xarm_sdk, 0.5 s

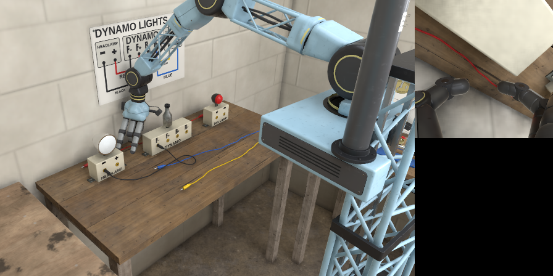R 878 199 892, 7 9 -99, -66 75 2, 45, tips 0 -35 158, 30 124 157, 0 33 160, -30 124 157. Base. Camera -369 865 1692, 66 -56 -50, -64 -77 3
arm.set_servo_cartesian([877.7, 199.4, 892.3, 179.1, 6.5, -139.0])
arm.set_gripper_position(249)
arm.move_thumb(0.0, -35.4, 157.6)
arm.move_index(30.3, 124.3, 157.3)
arm.move_middle(0.0, 32.6, 160.1)
arm.move_ring(-30.3, 124.3, 157.0)
base.move(0.0, 0.0, 0.0)

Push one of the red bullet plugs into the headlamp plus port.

arm.set_servo_cartesian([879.3, 199.2, 855.7, 179.1, 6.5, -142.1])
arm.set_gripper_position(251)
arm.move_thumb(0.0, -35.5, 157.5)
arm.move_index(30.3, 124.8, 157.3)
arm.move_middle(0.0, 32.8, 160.2)
arm.move_ring(-30.3, 124.5, 156.8)
base.move(0.2, 0.0, 0.0)
